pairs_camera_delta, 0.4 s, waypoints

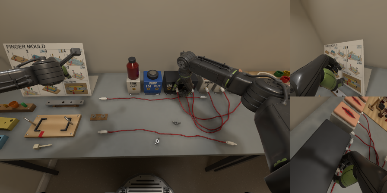R 193 -36 718, -44 52 73, 89 33 31, 24, tips 15 26 124, 21 67 126, 4 63 124, -12 68 121, -27 68 109. L -364 -106 551, -8 22 97, 75 66 -8, 25, tips 15 -27 124, 21 -66 125, 4 -67 125, -12 -67 121, -27 -69 109. Base. Head 0 50. Camera 574, 0 -64 -77

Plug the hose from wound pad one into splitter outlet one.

R: position x=+3 y=-1 z=-1 rotation rx=+0.1 ry=+0.1 rz=+0.0 grip=+3 thumb thumb_x=+0 thumb_y=+1 thumb_z=+0 index index_x=+0 index_y=+0 index_z=+0 middle middle_x=+0 middle_y=+8 middle_z=+1 ring ring_x=+0 ring_y=+0 ring_z=+0 little little_x=+0 little_y=+1 little_z=+0 | L: position x=+0 y=+0 z=+0 grip=+1 thumb thumb_x=+0 thumb_y=+1 thumb_z=+0 index index_x=+0 index_y=+0 index_z=+0 middle middle_x=+0 middle_y=+0 middle_z=+0 ring ring_x=+0 ring_y=+0 ring_z=+0 little little_x=+0 little_y=+0 little_z=+0 | base forward=+0 left=+0 turn_left=+0.0
